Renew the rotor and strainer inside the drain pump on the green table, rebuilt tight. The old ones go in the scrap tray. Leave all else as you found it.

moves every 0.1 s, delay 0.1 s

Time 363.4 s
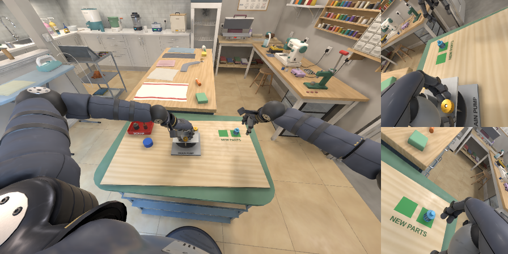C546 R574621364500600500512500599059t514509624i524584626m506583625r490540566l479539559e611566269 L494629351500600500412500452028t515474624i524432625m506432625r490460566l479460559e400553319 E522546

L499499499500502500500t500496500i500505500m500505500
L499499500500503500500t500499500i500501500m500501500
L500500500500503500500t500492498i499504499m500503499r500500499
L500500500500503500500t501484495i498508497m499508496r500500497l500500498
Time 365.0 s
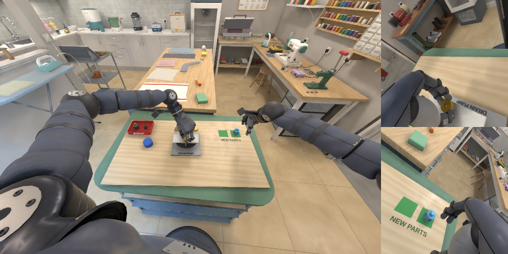C546 R574622364500600500512500599059t514509624i524584626m506583625r490540566l479539559e611566269 L493629351501600500442500582015t515468624i524438625m506438625r490458557l478458552e423561331 E522546

L501499499501555500500r500499499e547498513
L501500499501555500500
R500499499 L500500499501555501500e538494506
L500500499500555501500i499508497m500506497
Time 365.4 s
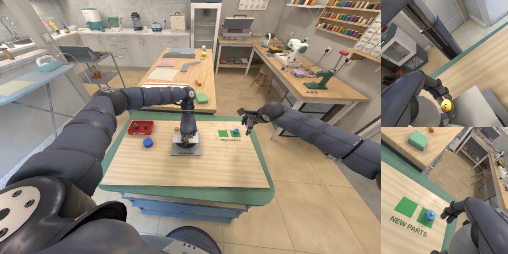C546 R574622363500600500512500599059t514509624i524584626m506583625r490540566l479539559e611566269 L494630351501600500511500599015t516469624i524438625m506439625r490458556l478458551e437561334 E522546

L500499499500551501500t499485495i499507498r500499500
L500499499500542501500m500505498e514493501
L500499499501529501500
L500499499501514500500t500484494i498509497m500507497
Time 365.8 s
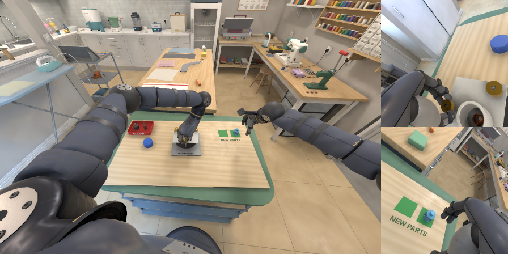C546 R574622363500600500512500599059t514509624i524584626m506583625r490540566l479539559e611566269 L494629351500600499579500562016t515469624i524438625m506438625r490457556l478458551e448558335 E522546

L500500499500504500500
hold
Lt501480493i498511496m500509496
L500499499500498500500t500489497i499506498m500505498
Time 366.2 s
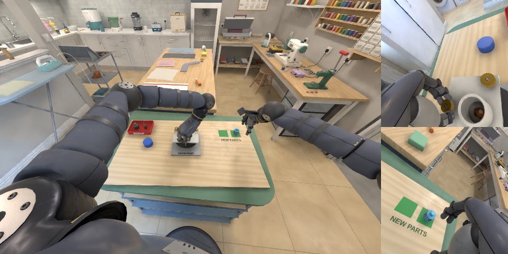C546 R574622363500600500512500599059t514509624i524584626m506583625r490540566l479539559e611565269 L494629351500600500583500556015t515469624i523438625m506438625r490457556l478458551e449558335 E522546

L499498499500495500500t500499500i500501500m500501500
L499496498500485500500t500501500i500498500m500498500
L499491498501467500500t500502500i500497500m500497500e487499499
L499490498501453500500t500502500i500496500m500496500e481500499
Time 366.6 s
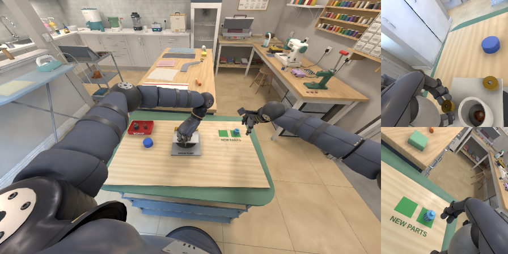C546 R574622363500600500512500599059t514509624i524584626m506583625r490540566l479539559e611566269 L494628351500600500572500570019t515472624i524437625m506437625r490457556l478458551e446558335 E522546

L499493499500448499500t500502499i500496500m500496500e474503498
R499500500 L498498500500448499500t500502500m500497500r500501502l500501501e468504496
L499499500500448499500t500502500i500498500m500498500r500502506l501502505
L501501500500448499500r500501504l500501504e460503491
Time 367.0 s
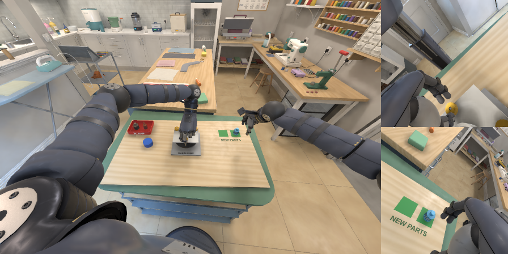C546 R574622363500600500512500599059t514509624i524584626m506583625r490540566l479539559e611565269 L493626351500600501502499600026t515474624i523433625m506433625r490457557l478459551e433559334 E522546

L501504500499449500500m501499500r500503504l500501503
L500505501500449500500r500502504l501502503e457500485
L499504501500448499500l501502503e455495482
L499501501501448499500
